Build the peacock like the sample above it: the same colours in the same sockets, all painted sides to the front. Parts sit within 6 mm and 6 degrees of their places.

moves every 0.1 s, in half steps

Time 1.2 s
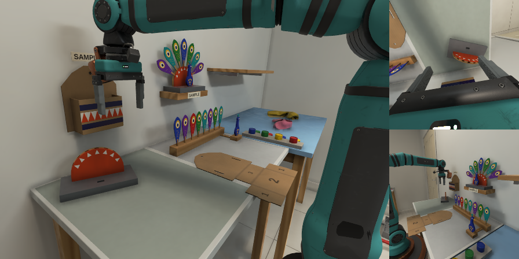C517 R453533390500600500441500419110

R502498499
E491500
E469500
E437500
E403500
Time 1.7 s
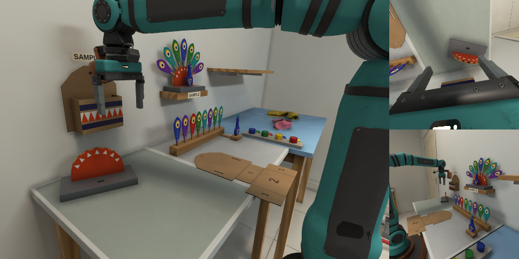C517 R453533390500600500441500419110

E375501
E356501
E350501
E357500
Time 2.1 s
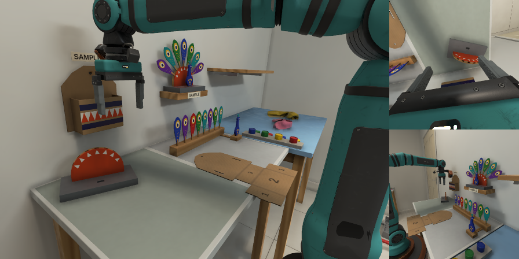C517 R453533390500600500441500419110

E378500
E409500
E445500
hold
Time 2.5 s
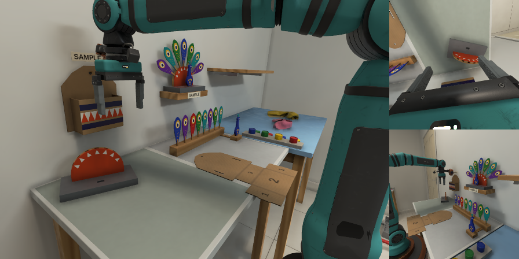C517 R453533390500600500441500419110

hold
hold
hold
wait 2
E503501
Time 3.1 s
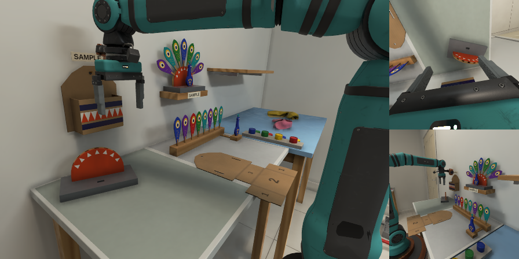C517 R453533390500600500441500419110

E520505
E549511
E584519
E614526
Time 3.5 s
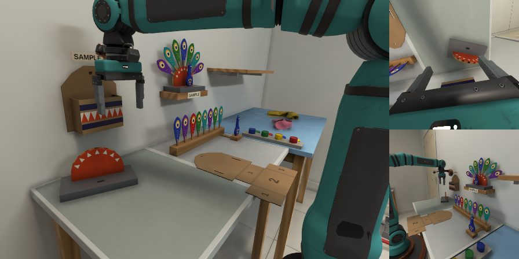C517 R453533390500600500441500419110

E633531
E636532
E624529
E597522
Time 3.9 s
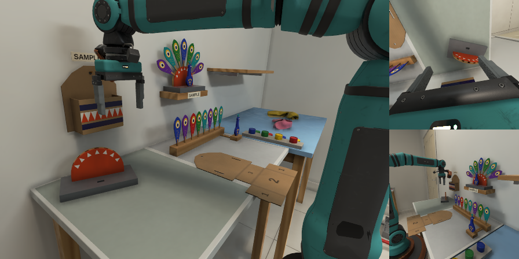C517 R453533390500600500441500419110

E561514
hold
hold
hold
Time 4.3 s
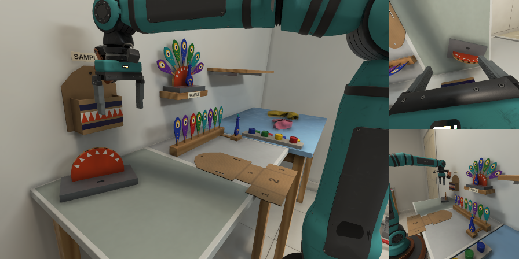C517 R453533390500600500441500419110

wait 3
R498504497500502500500
R494510492500504500500
R497514485498512501500
R500514480496518501500
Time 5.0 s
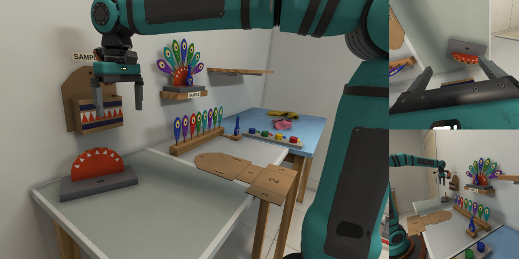C517 R452534389500600500439500421110

R506510478496524501500
R505510478494524499500
R501510480494526500500
R499512482493526501500
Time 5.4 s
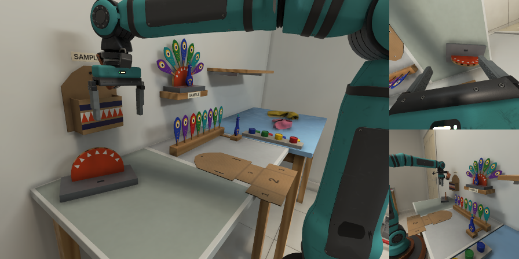C517 R452537386500600497429498430110

R496512482493530501500
R494512480493534502500
R489514480492540501500
R486516479492544501500
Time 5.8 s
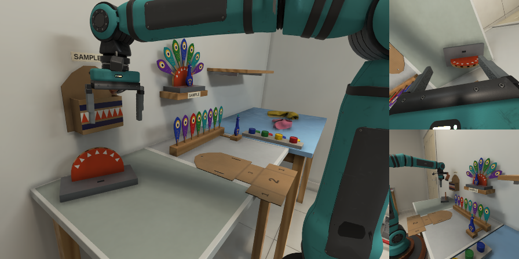C517 R451539383498600493417495444110

R485516482490546500500
R484514483490548501500
R485512485490548502500
R485512484490550502500
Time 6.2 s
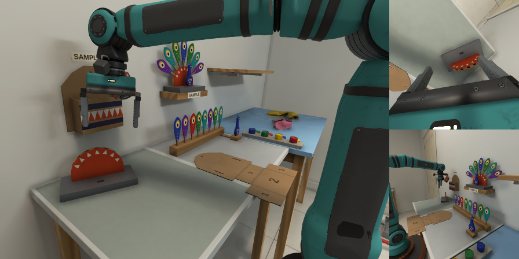C517 R448542380496599488405492469110

R486512486489548500500
R485512487489548501500
R484512488490548500500
R484512489490550500500
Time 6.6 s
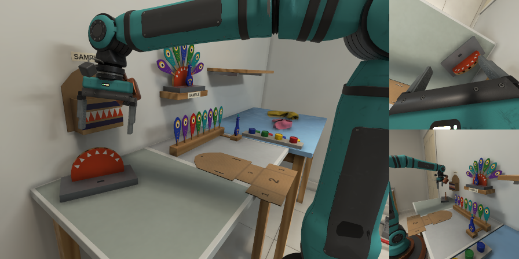C517 R445544378491598484400491498110

R485512490490550501500
R484512492490548502500
R484512493490548502500
R483512492490548501500
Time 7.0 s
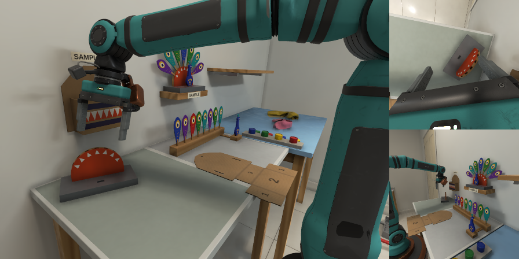C517 R442547376486597482404491526110

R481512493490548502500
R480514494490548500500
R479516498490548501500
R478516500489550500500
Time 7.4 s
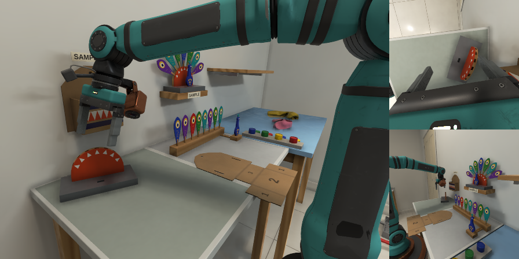C517 R438549375480596481415493552110

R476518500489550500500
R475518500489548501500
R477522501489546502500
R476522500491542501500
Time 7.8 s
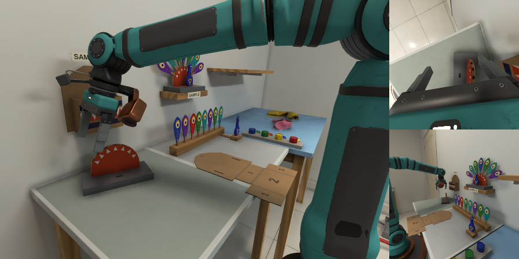C517 R435552376475595481431496572110

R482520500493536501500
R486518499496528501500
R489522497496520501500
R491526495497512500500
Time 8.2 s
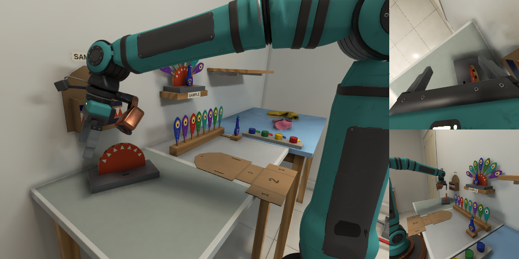C517 R431557376471594483448499585110

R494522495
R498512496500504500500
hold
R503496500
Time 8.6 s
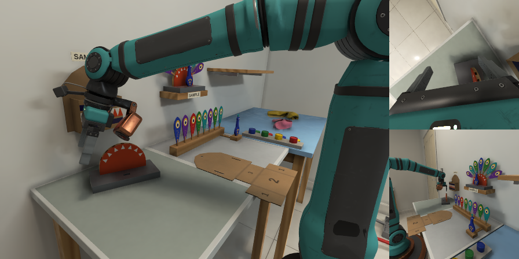C517 R430560375471594483451500587110

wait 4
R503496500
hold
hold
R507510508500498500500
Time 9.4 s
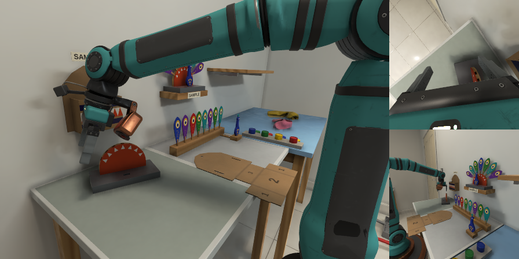C517 R430559375470594483451500587110

R512526517
R519544528
R524556530500498500500
R530562527
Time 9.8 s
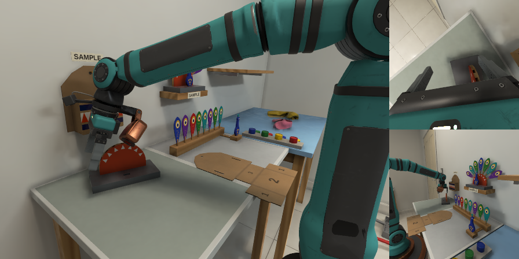C517 R433567379471594483450500586110

R531560523500498500500
R528552516500498500500
R524540512
R519526503
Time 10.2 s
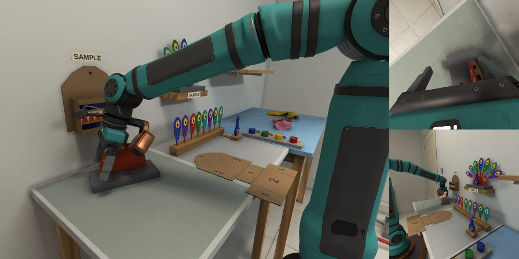C517 R437576382471594482449500586110

R515512494500498500500
R516504487500494500500
R520498483500490500500
R525498477500484500500
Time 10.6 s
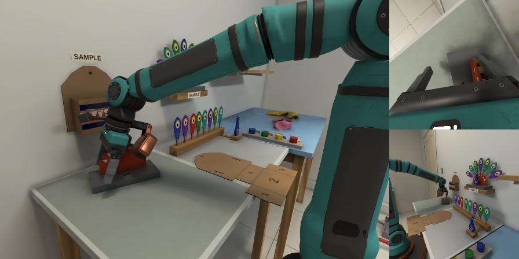C517 R439577381471594482446500584110

R532498473500480500500
R537500469500476500500
R538500470499476499500
R539500471499476499500
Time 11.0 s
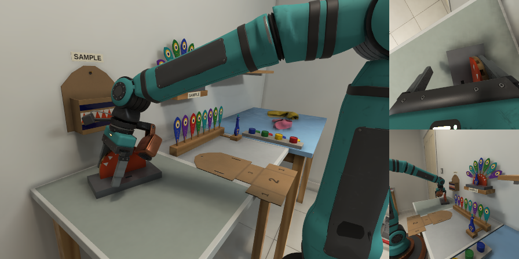C517 R444577376473594478435499576110

R538500474499476499500
R536500478499478498500
R529500482499482498500
R516498491
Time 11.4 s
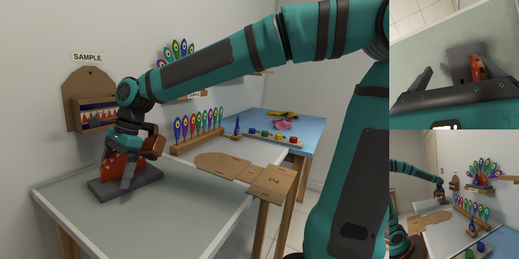C517 R449577374476594475427499568110

R506498498
hold
hold
hold
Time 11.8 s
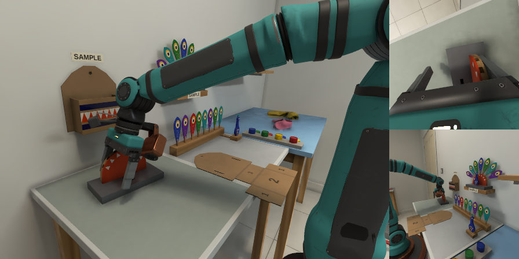C517 R449577374477594475426500568110

hold
R504478507
R510458512
R517438522
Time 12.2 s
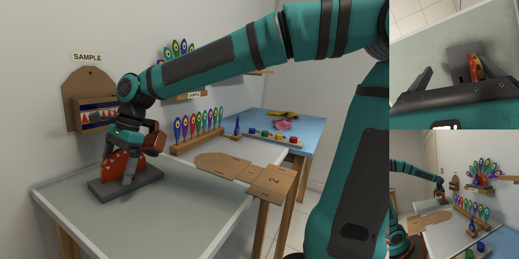C517 R450573375477594475426500568110

R524428530502500499500
R536422548505498497500
R552418564510498493500
R563416578511498491500
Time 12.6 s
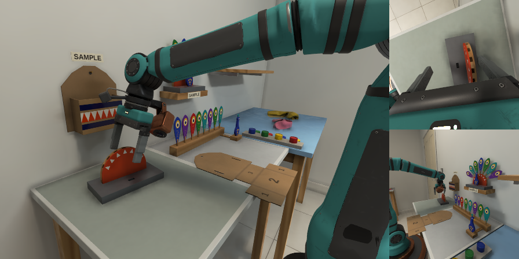C517 R456561383479595478426499567110

R569416586512498490492
R574420592514498488500
R578426597515498487491
R585436599519498485500
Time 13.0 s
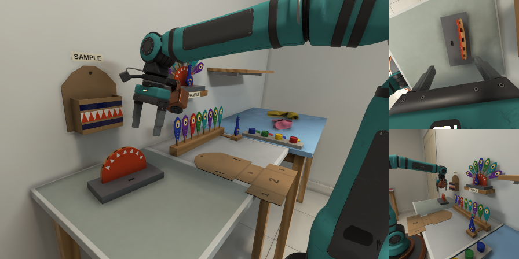C517 R468548398485598484425499566094

R590446603520498483492
R593460605520496483500
R597470607521496482492
R599480608524496482500
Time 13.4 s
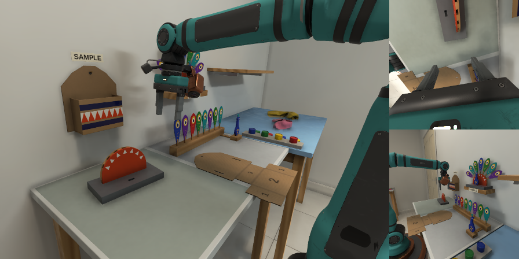C517 R481542414493600494424499565078

R602488608525498480492
R604496609525498480500
R603502609525496480492
R604506609526496478500
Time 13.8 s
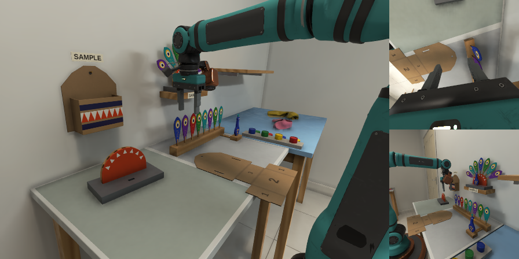C517 R498540432504600507423499563062

R602508607527496479492
R604508606525496480500
R602510607525496480492
R603510607523496481500
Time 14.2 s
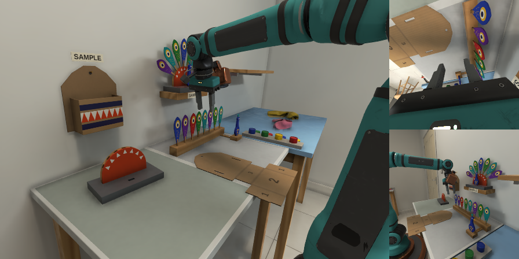C517 R517542452515596522421499561046

R601512608523496480492
R600512607521498484500
R599512607521498484492
R598514606518498487500
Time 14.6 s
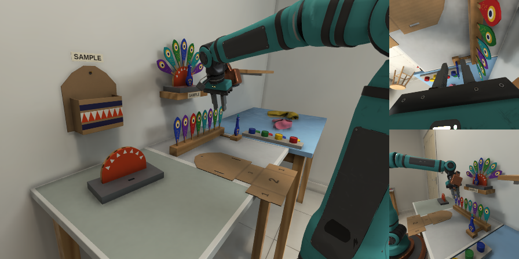C517 R533544469523592533420499560030

R597516608518496487500
R596518605516496488500
R591518602515498489500
R578520587512498489500
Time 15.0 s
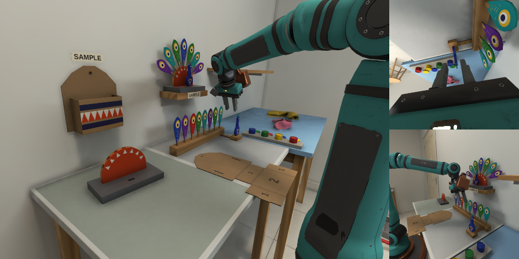C517 R547547485528588539419500558030

R562520569509500492500
R542526549
R528526535
R516520518
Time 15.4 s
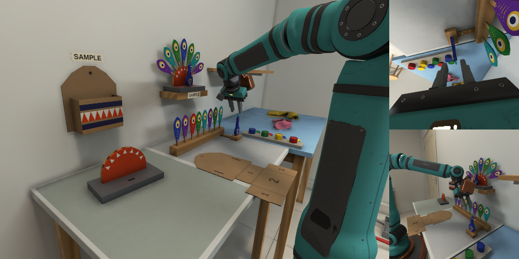C517 R556552495531585542419500558030

R508510509
hold
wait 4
R498498496
R498498493
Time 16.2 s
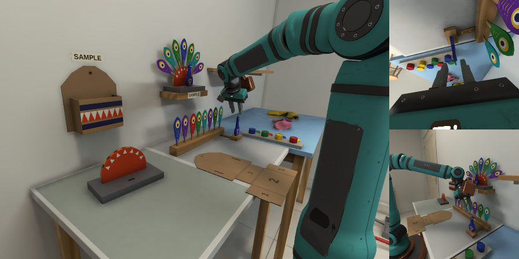C517 R556553496531585543419500559030

hold
hold
R500496497
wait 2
R508524512
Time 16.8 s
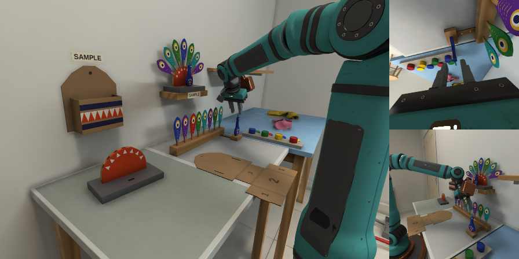C517 R556553496531585543419500558030

R515548526
R522564534501500498500
R521560531
R519544521
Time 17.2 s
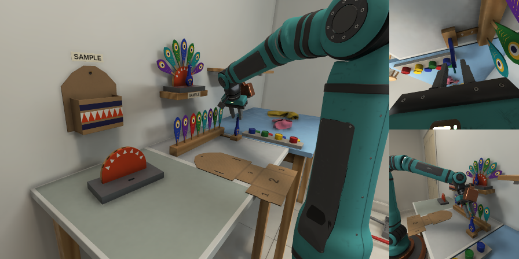C517 R558562501531585543419500558030

R513528513
R508514506
R503506503
hold
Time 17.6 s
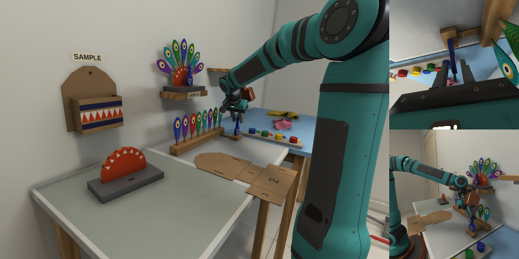C517 R560566503531585543419500558030

R500498497500500500470
R500498497
hold
R501498498
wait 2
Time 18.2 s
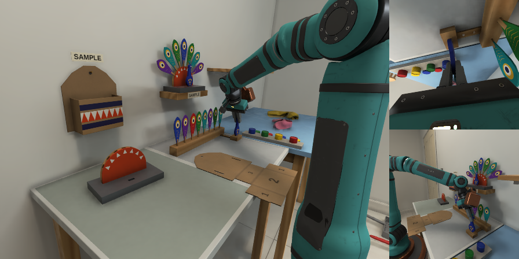C517 R560566503531585543419500558009

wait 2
R500496497
R500488497
R500478497
R501464498
R501458498
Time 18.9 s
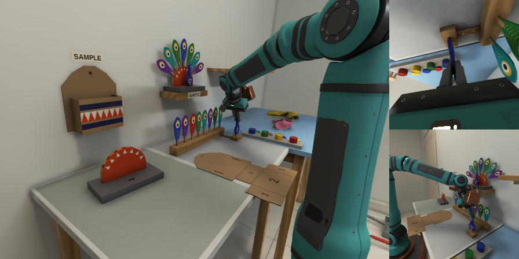C517 R560563503531585543419500558009

R501466498
hold
hold
hold
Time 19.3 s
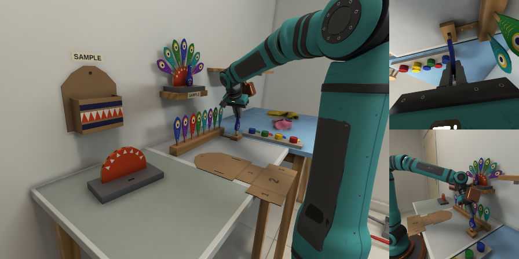C517 R560559503531585543419500559009

R495480488
R487464479
R474446463
R462440448
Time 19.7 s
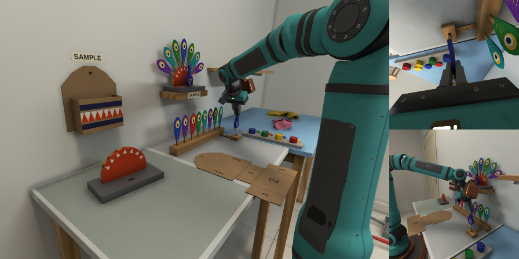C517 R557554500531585543419500558009

R447442433
R434448417500502500500
R423458405
R415468399499504502500
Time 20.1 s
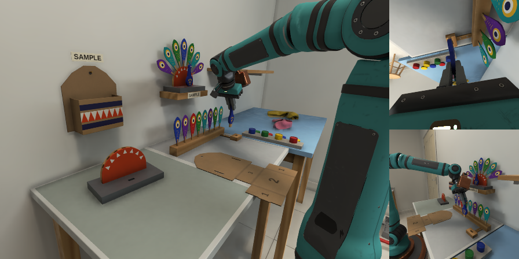C517 R547546486532584543419500559009

R411478394
R409484393499504502500
R409486392
R409488392499504502500
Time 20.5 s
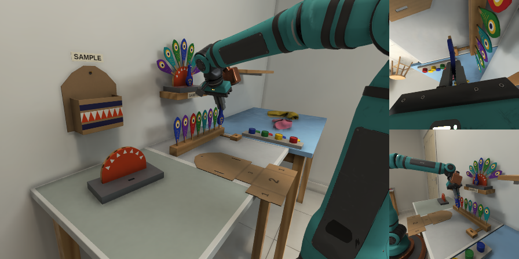C517 R531543469533584543421500561009

R408490393499504502500
R408492393499506502500
R409492392
R409492394499504502500
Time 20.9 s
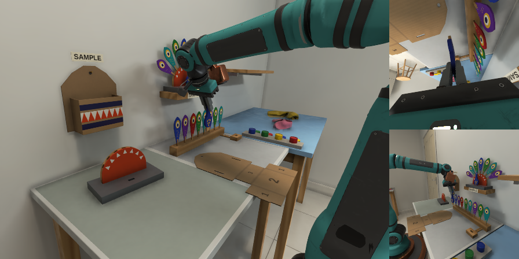C517 R518542454534584542422500563009

R410494394499504502500
R409496394497506500500
R407496393
R407496392497506500500
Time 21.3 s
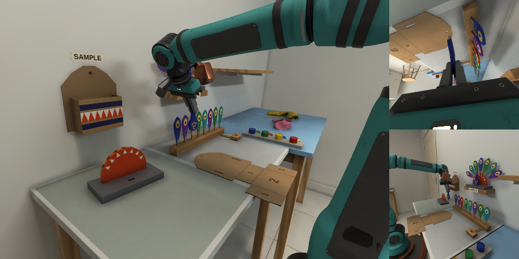C517 R501541434535584541424500565009

R408498394
R408500393499506502500
R408500394
R407502394500504500500
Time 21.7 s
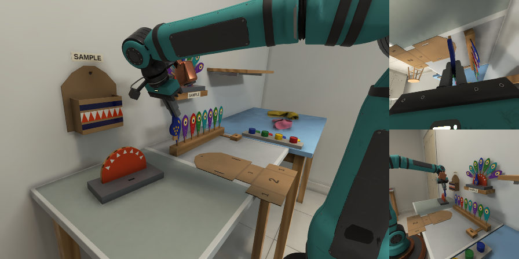C517 R486541417536584540426500567009

R407504393498504499500
R407508394
R410514397497504501500
R412522399
